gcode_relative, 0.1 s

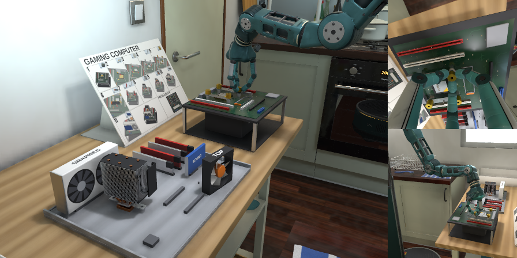R 421 -371 143, 0 0 -100, -27 96 0, 15, tips 0 -17 153, 14 8 153, -13 8 153. Base. Camera 583 758 488, 0 -91 -41, -100 1 0

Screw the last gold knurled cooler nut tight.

G91 G1 X-0.4 Y-0.2 Z-0.1 A0.1 B-0.1 C-10.4 S0.0
M100 (thumb) 0.0 5.7 -2.1
M100 (index) -6.0 -3.6 -3.6
M100 (middle) 6.6 -3.4 -2.7
